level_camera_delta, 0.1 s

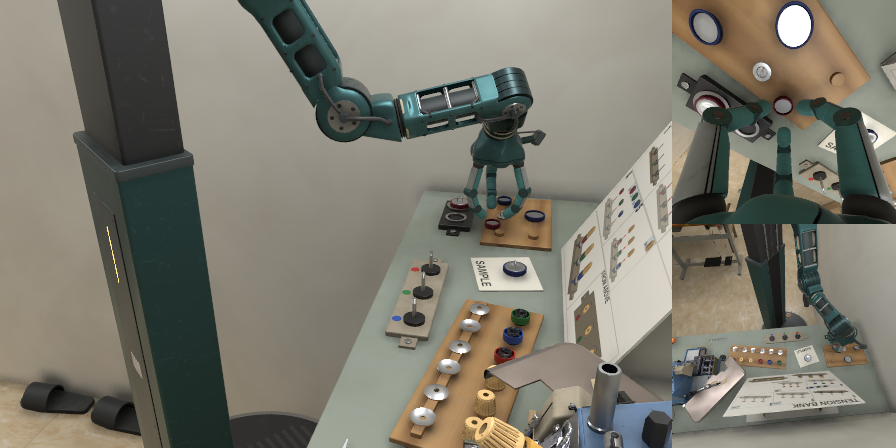R 273 484 1083, 0 100 0, -8 0 -100, 36, tips 0 -26 152, 23 13 152, -23 13 153. Base. Camera 534, -2 42 91, 100 4 0

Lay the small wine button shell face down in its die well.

R500512501500500500499t500501500i500500500m500500500 B500500500
